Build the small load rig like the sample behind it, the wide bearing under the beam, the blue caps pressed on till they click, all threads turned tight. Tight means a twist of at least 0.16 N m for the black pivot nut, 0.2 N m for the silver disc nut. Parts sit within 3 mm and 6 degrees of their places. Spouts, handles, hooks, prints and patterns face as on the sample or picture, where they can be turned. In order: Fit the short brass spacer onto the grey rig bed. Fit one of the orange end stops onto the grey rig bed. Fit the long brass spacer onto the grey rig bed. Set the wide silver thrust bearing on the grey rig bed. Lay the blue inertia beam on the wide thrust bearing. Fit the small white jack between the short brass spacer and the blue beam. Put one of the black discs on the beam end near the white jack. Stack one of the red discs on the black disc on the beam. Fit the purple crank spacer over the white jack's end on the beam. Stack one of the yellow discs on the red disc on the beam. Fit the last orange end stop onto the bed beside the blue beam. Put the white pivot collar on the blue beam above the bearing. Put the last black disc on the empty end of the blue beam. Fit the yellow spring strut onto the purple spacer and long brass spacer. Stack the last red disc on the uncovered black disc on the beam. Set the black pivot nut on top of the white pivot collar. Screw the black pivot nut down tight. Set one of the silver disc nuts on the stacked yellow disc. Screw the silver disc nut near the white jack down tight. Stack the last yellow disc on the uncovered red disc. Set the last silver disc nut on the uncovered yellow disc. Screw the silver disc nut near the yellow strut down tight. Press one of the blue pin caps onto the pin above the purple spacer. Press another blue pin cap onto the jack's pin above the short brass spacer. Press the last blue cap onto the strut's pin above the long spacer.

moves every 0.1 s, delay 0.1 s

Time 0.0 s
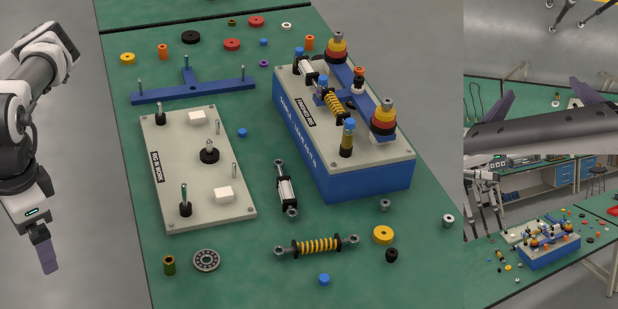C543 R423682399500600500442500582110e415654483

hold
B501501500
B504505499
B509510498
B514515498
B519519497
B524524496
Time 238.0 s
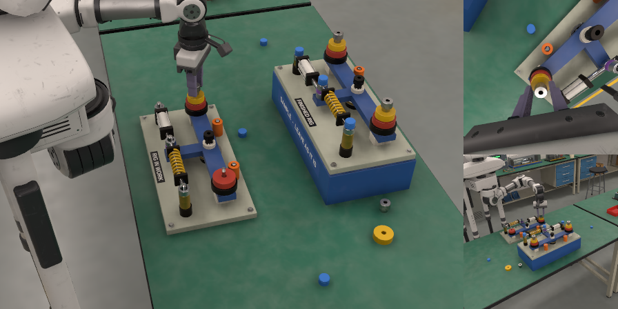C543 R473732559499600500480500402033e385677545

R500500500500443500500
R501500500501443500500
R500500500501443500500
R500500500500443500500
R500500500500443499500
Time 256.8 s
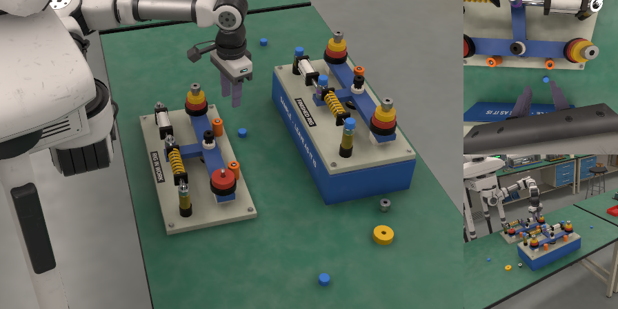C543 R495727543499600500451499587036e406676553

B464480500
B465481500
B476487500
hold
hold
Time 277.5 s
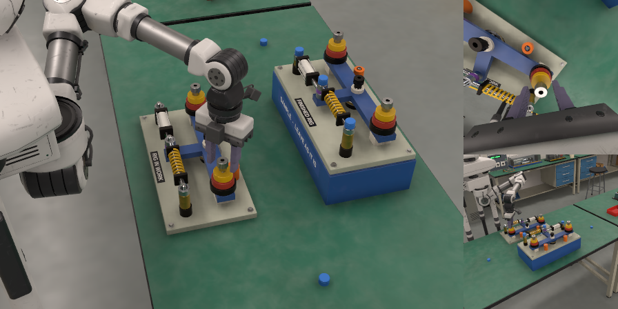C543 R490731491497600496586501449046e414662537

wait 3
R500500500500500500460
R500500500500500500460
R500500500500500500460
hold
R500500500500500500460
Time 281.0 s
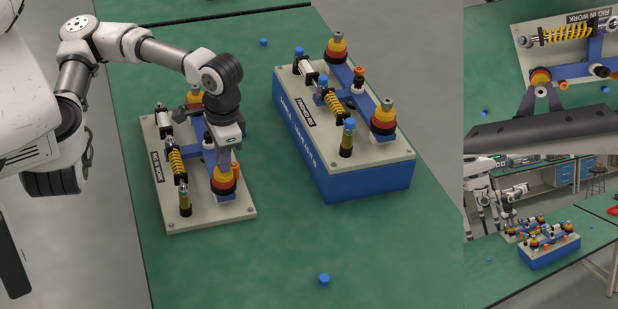C543 R490731491500600500479500598023e417685542

R500501501500535500500
R500501501500511500500
R500501500500480500500
R500500500500456500500
R500500500500443500500
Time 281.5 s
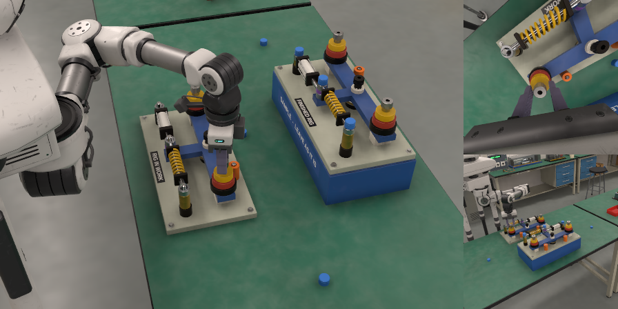C543 R490731492500600500500500600033e418688542

R500500500500440500500
R500500500500440500500
R500500500500440500500
R500500500500441500500
R500500499500441500500
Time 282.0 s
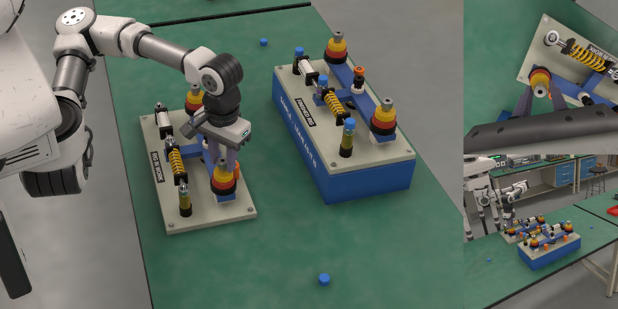C543 R490731492500600500414500551033e416680541

R500500499500440500500
R500500500500440500500
R500500500500440500500
R500500500500441500500
R500499500500441500500
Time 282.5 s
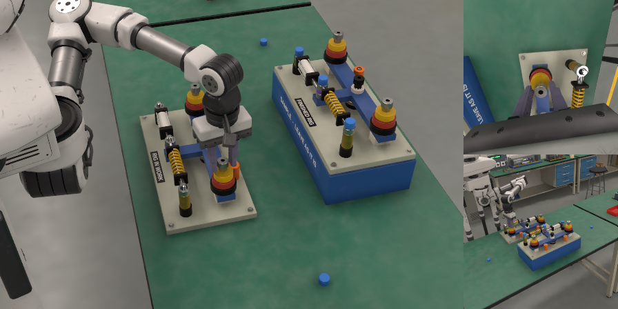C543 R490731492500600500413500451033e415670539

R500500500500440500500
R500500500500440500500e498490497
R500500500500440500500e499498499
R500500500500441500500e499499500
R500500500500441500500e500503501
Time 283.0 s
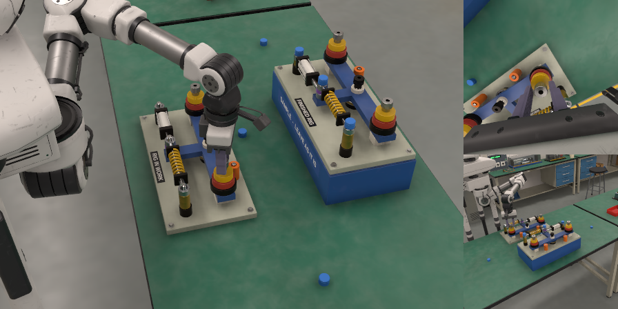C543 R490731492499600500498500400033e414663537

R500500500501440500500e501497499
R500500500500440500500e501505501
R500499500500441500500e500500500
R500500500500441500500e500498499
R500500500501440500500e500499500
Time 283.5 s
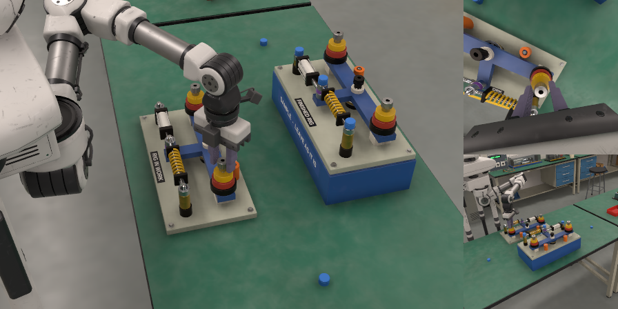C543 R490731492500600500585500447033e414664537

R500500500500440500500
R500500500500440500500e500492497
R500500500500444500467e500500500
R500500499500463500500
R501500500500484500500
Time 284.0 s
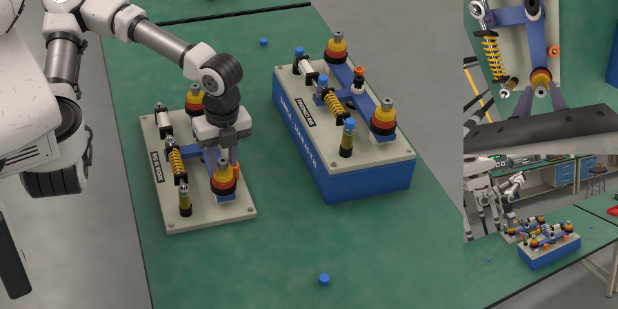C543 R490731491500600500590500543033e413662537

hold
R500500500
hold
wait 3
R500500500500523500500e501512504
R500500500500546500500
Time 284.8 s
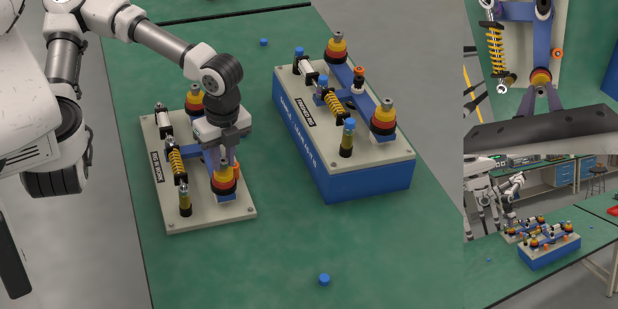C543 R490731492500600500587500549022e414662537

R500500500500559500500
R500500500500560500500
R500500500500560500500
R500500500500559500500
R500500500500559500500
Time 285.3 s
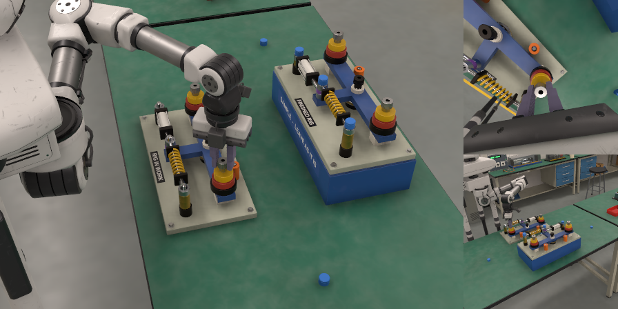C543 R490731492500600501591500459022e415671540

R500500501500560500500e503521504
R500500501500560500500
R500500501500560500500
R499500500500560500500
R499500501500560500500
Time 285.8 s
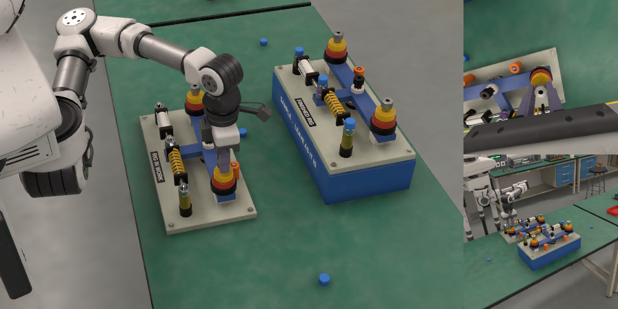C543 R490731491500600500511500401022e416681541

R499500501500559500500
R500500501500559500500e501498499
R500501501500560500500
R500500501500560500500
R500500501500559500500e499499500
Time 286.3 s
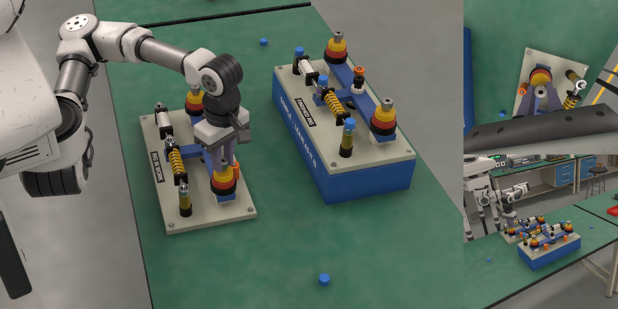C543 R490731491500600500420500440022e417684542

R500500501500559500500e498491499
R500500501500560500500
R500500501500560500500
R500500501500560500500e499497500
R500500501500559500500e497492500
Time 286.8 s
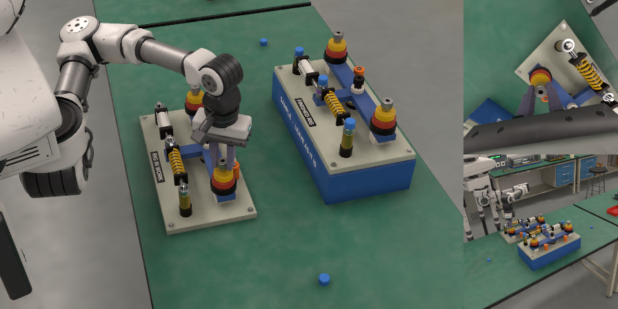C543 R490731491500600500408500539022e417686542

R500500501500559500500
R500500501500559500500e501507501
R500500501500560500500e498495500
R500500501500556500511
R500500501500537500500
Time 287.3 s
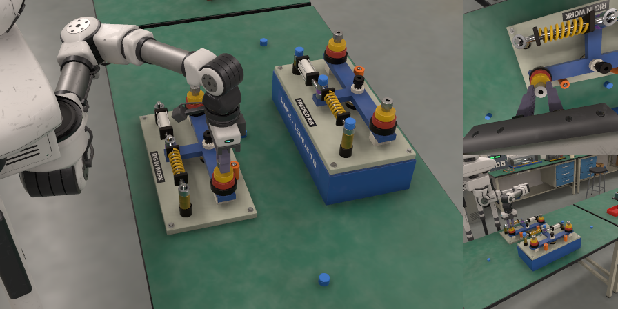C543 R490731491500600500486500599022e417685542

R500500501500512500500
R499500500500480500500
R499500500500456500500
R500500500500443500500
R501500500500441500500
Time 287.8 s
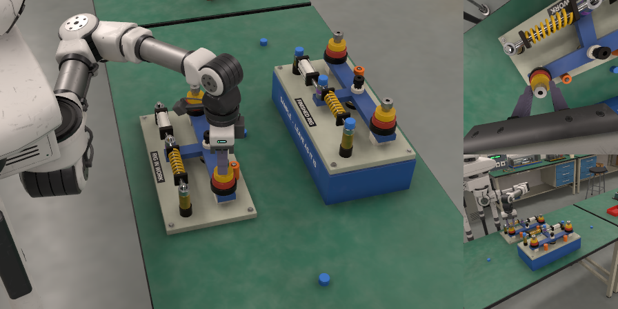C543 R490731492499600500490500599033e417683542

R500500500500440500500
R500500500500440500500
R500500499500440500500
R500500500500441500500
R500500500500441500500
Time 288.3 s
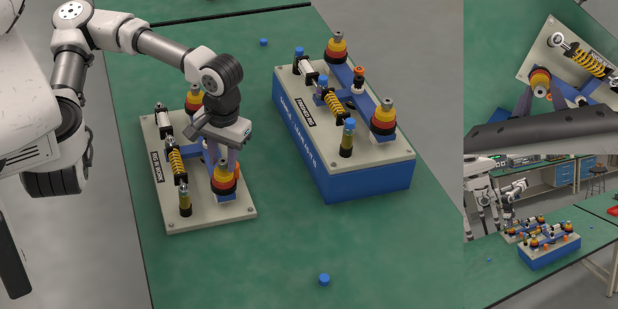C543 R490731492500600500409499541033e415674540

R500500500500440500500
R500500500500440500500
R500500500500440500500
R500500500500441500500e499488496
R500500500500441500500e499496499
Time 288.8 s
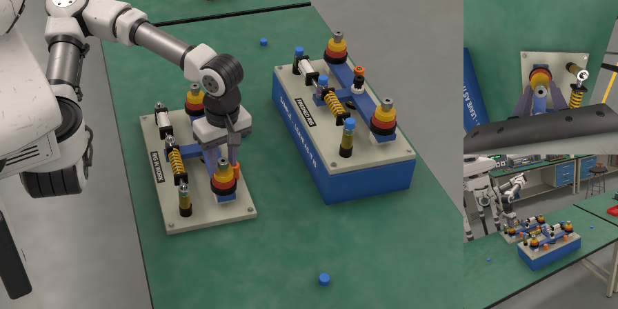C543 R490731492499600500418500443033e414664538

R500500500500440500500e500498499
R500500500500440500500e500503501
R500500500501440500500e500499500
R500500500500441500500e499505502
R500500500500441500500e500500500
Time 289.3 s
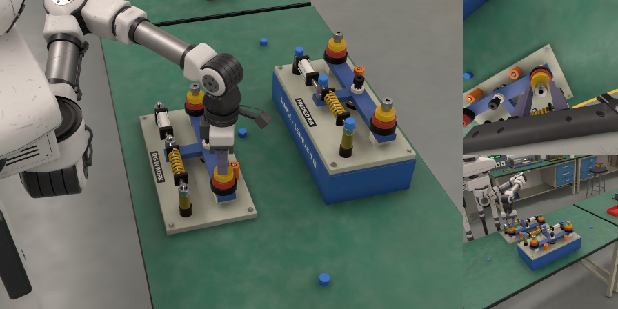C543 R490731492499600500508500400033e414663537

R500500500500440500500e500497499
R500500500501440500500e500499500
R500500499501440500500
R500500500500441500500e501504501
R500500500500441500500e500502501
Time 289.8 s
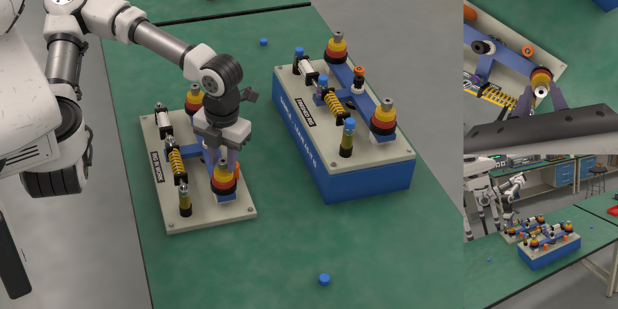C543 R490732492500600500590501457033e414663537

R500500500500440500500
R500500500500444500467
R500500500500463500500
R500500500500484500500
hold
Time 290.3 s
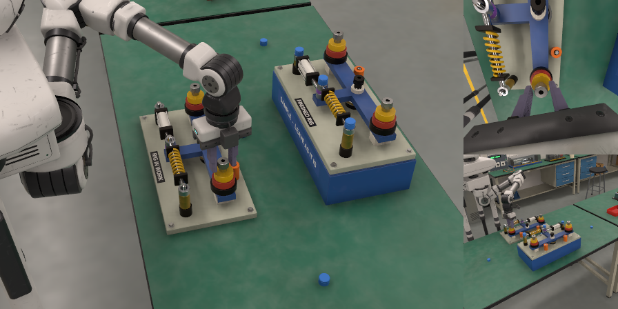C543 R490731492500600500589500546033e413658535

hold
hold
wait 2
R500500500500523500500e500512505
R500500500500546500500
R500500500500559500500
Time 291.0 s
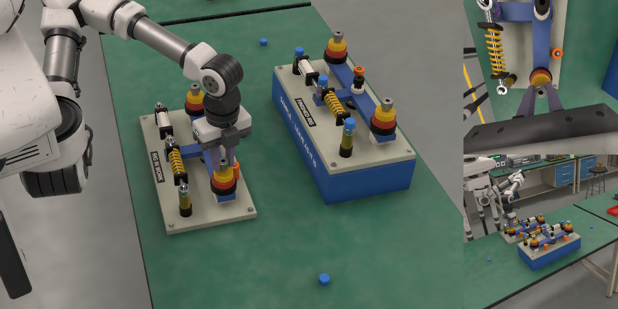C543 R490732492500600501592500540022e413659536

R500500500500559500500
R500500500500559500500
R500500500500559500500
R499500500500560500500e501523506
R499500500500560500500
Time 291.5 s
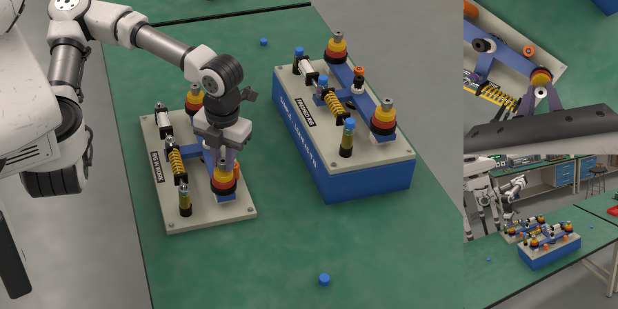C543 R490732492500600501582501442022e415669539

R499500500500559500500
R500500501500559500500
R500500501500559500500
R500500501500560500500
R500500501500560500500
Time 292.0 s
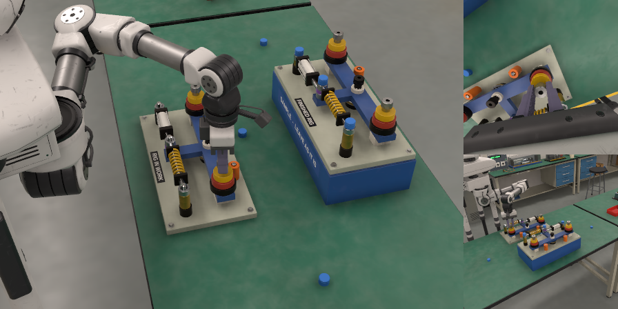C543 R490732491500600500492500400022e416679541

R500500501500559500500
R500500501500559500500
R500500501500559500500e500501500
R500500501500560500500e500495499
R500500502500559500500
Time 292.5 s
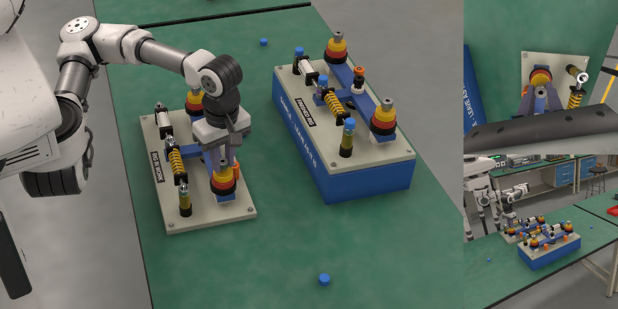C543 R490732491500600500410500457022e417685542

R500500502500559500500
R500500501500559500500e500495499
R500500501501560500500
R500500501501560500500
R500500501500559500500e500500500
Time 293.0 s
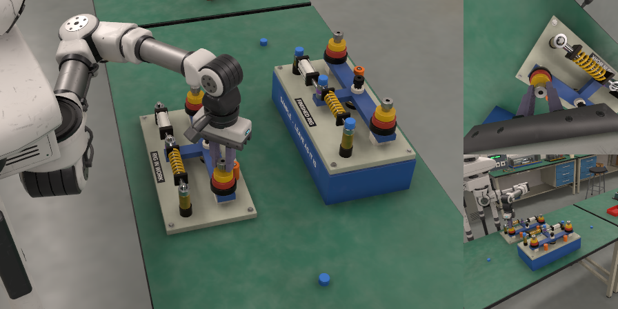C543 R490732491500600500417500555022e417684542

R500500501500559500500e499492499
R500500501500559500500
R500500501500556500511
R500500501500537500500
R500500501500512500500
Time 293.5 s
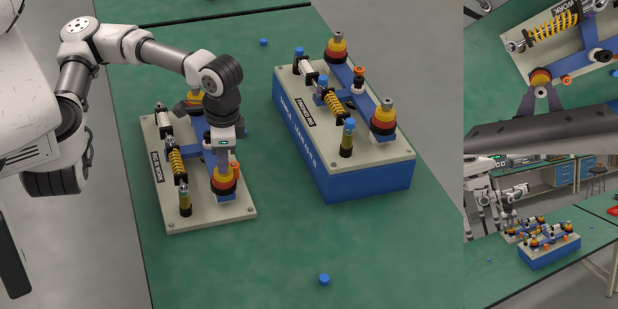C543 R490732491500600500504500600022e417686542

R500500501500480500500
R500500500500456500500
R500500500500443500500
R500500500500440500500
R500500500500440500500
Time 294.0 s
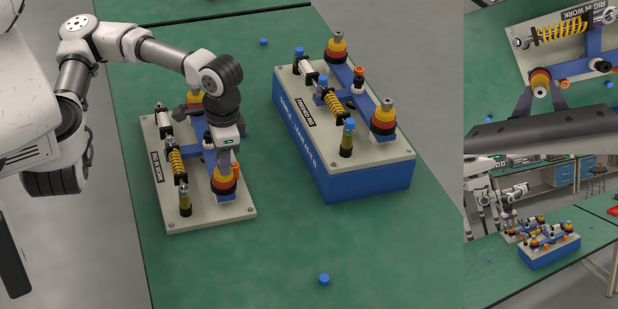C543 R490732492500600500468500595033e417683542

R500500499500440500500
R500500499500441500500
R500500500500441500500
R500500500500440500500
R500500500500440500500
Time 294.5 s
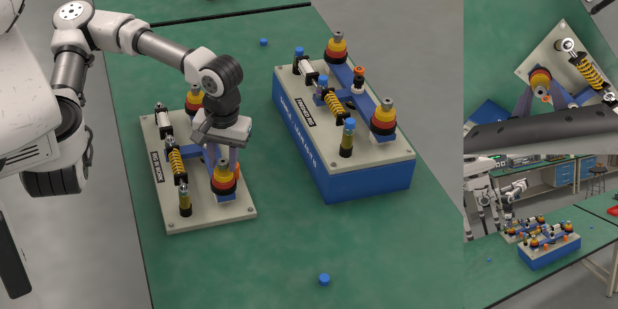C543 R490732492500600500402500521033e415675540

R500499500500440500500
R500499500500440500500
R500500500500440500500
R500500500500441500500e498484495
R500500500500441500500e499497499
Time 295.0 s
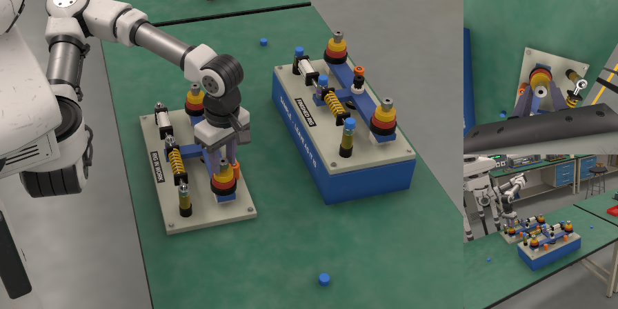C543 R490732492499600500433500425033e414665538

R500500500500441500500e499498499
R500500500500440500500e500505501
R500500500501440500500e500500500
R500500500500440500500e500497499
R500500500500441500500e500500500
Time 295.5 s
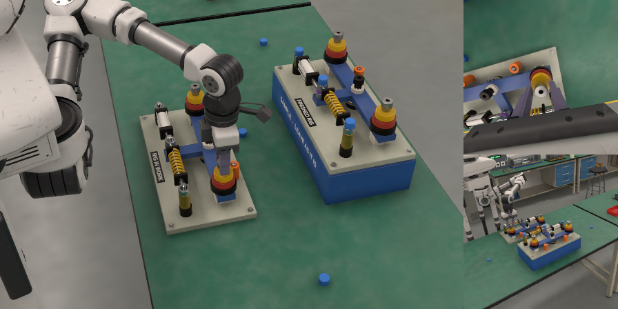C543 R490732492499600500530500405033e414664537

R500500500500441500500e500498499
R500501500501441500500e502504501
R500500500501440500500e501500500
R500500500500440500500e500498499
R500500500500440500500e500500500
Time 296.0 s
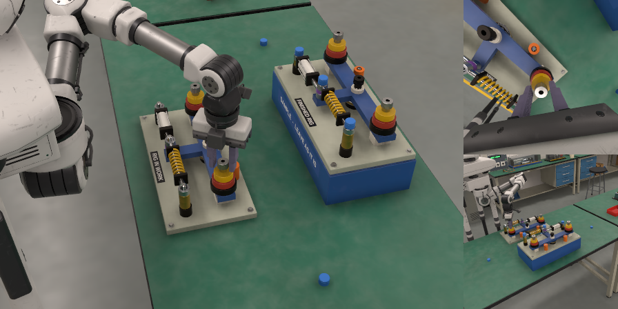C543 R490732492500600501597501478033e414664537

R500500500500444500467
R500500500500463500500e499496499
R500500500500484500500
hold
hold
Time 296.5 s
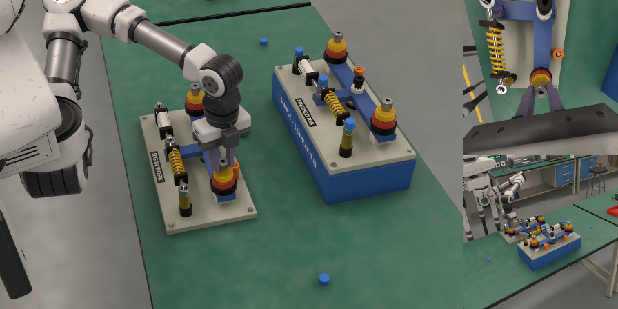C543 R490732492500600500587500550023e414662537

hold
hold
R500500500500523500500
R500500500500545500500
R500500500500557500500
R500500500500558500500
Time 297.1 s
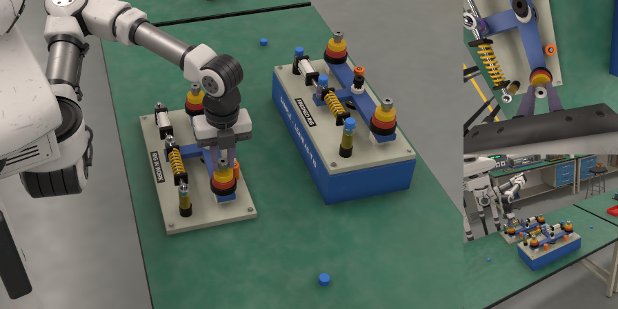C543 R490732492500600500599500513022e414665538

R500500500500559500500e503523506
R500500500500559500500
R500500500500558500500
R500500500500558500500
R499500500500558500500
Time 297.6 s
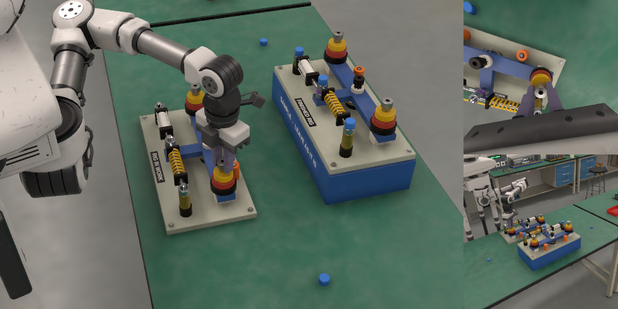C543 R490732492500600501563501423022e415675540

R499500500500558500500
R499500500500558500500
R500500501500559500500
R500500501500559500500e503519502
R500500501500558501500
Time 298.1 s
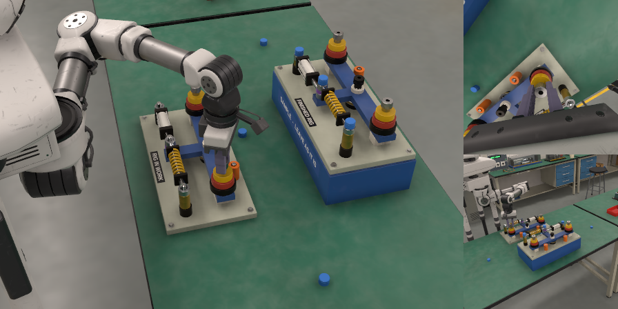C543 R490732491500600500467501406022e416682541

R500500501500558501500e499499501
R500500501500558500500e499493499
R500500501500558500500
R500500502500558500500
R500500502500559500500e497496500
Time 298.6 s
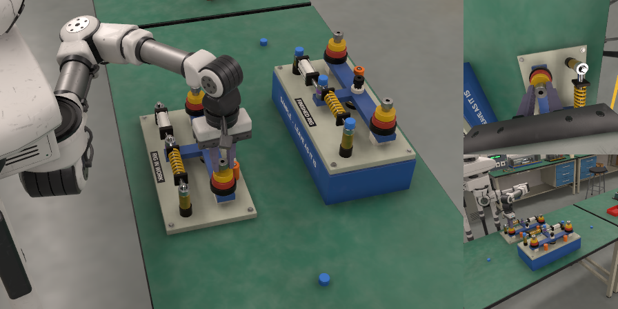C543 R490732491500600500402500478022e417685542

R500500502500559500500
R500500501500558500500e500500500
R500500501500558500500e501502500
R500500501500558500500e499492499
R500500501500558500500
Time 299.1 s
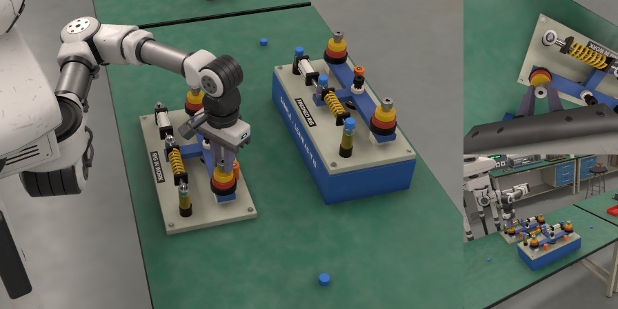C543 R490732491500600500430500572022e417686542

R500500501500558500500
R500500501500555500511
R500500501500536500500
R500500501500512500500
R500500501500481500500
